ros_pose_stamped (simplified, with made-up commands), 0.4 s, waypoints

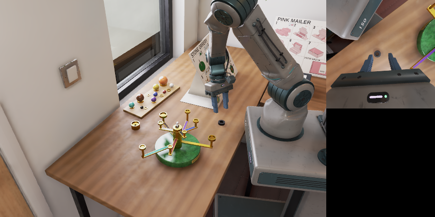R 275 -117 95, -17 20 -97, 76 65 0, 45. Base. Camera 338 831 758, 16 -80 -58, -98 -17 -3
pose: {position: {x: 0.2749, y: -0.1169, z: 0.0948}, orientation: {x: -0.413, y: -0.902, z: -0.055, w: 0.118}}
gripper: {position: 0.0448}
base: {forward: 0.0000, left: 0.0000, turn_left: 0.000}

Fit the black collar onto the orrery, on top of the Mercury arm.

pose: {position: {x: 0.2647, y: -0.1293, z: 0.0779}, orientation: {x: -0.412, y: -0.902, z: -0.053, w: 0.119}}
base: {forward: 0.0001, left: 0.0000, turn_left: 0.000}
